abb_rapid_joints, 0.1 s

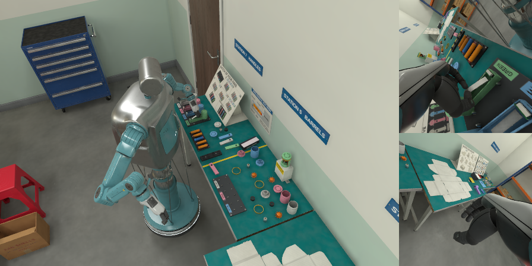R joints -21 50 63 132 59 -101 23, 287 -521 330, 1 0 -100, 91 -42 1, 38, tips 15 20 125, 21 73 125, 4 73 125. L joints -61 29 40 111 97 -51 -103, 134 460 53, 20 15 -97, -62 78 -1, 2, tips 18 -33 107, 19 -56 109, 6 -44 64. Torso joints 397. Base. Camera 740 -1075 1536, -26 65 -71, 95 30 -7
T_ROB_R: MoveAbsJ [-21.5,49.8,62.9,132.1,58.9,-101.1,22.7], vmax, fine, tool0;
T_ROB_R: g_MoveTo 38.1;
T_ROB_R: Set_thumb [15.1,20.3,124.5];
T_ROB_R: Set_index [21.3,73.4,125.5];
T_ROB_R: Set_middle [4.4,73.5,124.9];
T_ROB_L: MoveAbsJ [-61.3,28.8,40.4,110.6,97.0,-51.1,-103.0], vmax, fine, tool0;
T_ROB_L: g_MoveTo 1.6;
T_ROB_L: Set_thumb [17.6,-33.5,106.9];
T_ROB_L: Set_index [19.1,-55.8,108.7];
T_ROB_L: Set_middle [6.4,-44.4,64.0];
Set_torso [397.2];
Set_base [0.0,0.0,0.0];

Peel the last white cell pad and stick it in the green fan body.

T_ROB_R: MoveAbsJ [-21.5,49.7,62.8,132.1,58.8,-101.0,22.7], vmax, fine, tool0;
T_ROB_R: Set_thumb [15.5,19.5,124.6];
T_ROB_L: MoveAbsJ [-60.3,28.1,40.3,110.4,95.8,-51.2,-102.0], vmax, fine, tool0;
T_ROB_L: g_MoveTo 0.0;
T_ROB_L: Set_thumb [18.2,-35.8,104.5];
T_ROB_L: Set_index [19.6,-50.8,106.3];
T_ROB_L: Set_middle [6.4,-44.5,63.9];
Set_base [0.0,-0.2,0.0];
